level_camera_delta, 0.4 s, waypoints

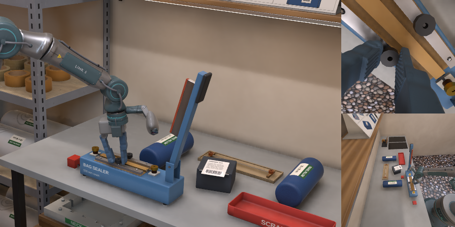R -129 757 1603, 12 99 -1, 99 -12 -4, 22. Base. Camera 854, 1 34 94, 100 -4 0

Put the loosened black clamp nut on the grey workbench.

R496499510501389500478 B500500500
